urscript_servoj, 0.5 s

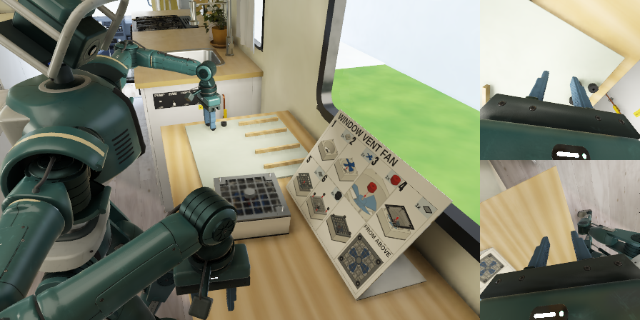R joints 81 98 -71 128 -82 96 -58, 294 -397 1028, 0 2 -100, -100 2 0, 43. L joints 87 88 -95 112 87 -82 43, 360 433 937, 1 -1 -100, -32 95 -1, 43. Torso joints 413. Base. Camera 281 -722 1543, 14 81 -56, 99 -17 0
servoj([1.4145, 1.7021, -1.2454, 2.2375, -1.4318, 1.6811, -1.0059]) # right
rq_move(156) # right
servoj([1.5208, 1.5386, -1.6611, 1.9565, 1.5213, -1.4330, 0.7447]) # left
rq_move(156) # left
set_torso([0.413])
set_base([0.000, 0.000, 0.0000])

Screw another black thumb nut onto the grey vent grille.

servoj([1.4508, 1.5872, -1.6234, 1.6865, 1.5499, -1.3923, 1.3781]) # left
